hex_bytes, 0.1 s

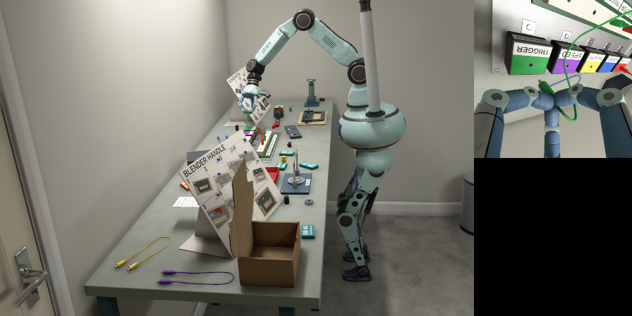R 2 646 2417, -23 84 -49, -35 -55 -76, 2, tips 0 -8 130, 9 4 133, -9 3 133. Base. Camera 1629, -3 34 94, 100 9 0

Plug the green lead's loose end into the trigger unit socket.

7FD7DE834800800800FFF8008008007F27F37FE800800800800800800
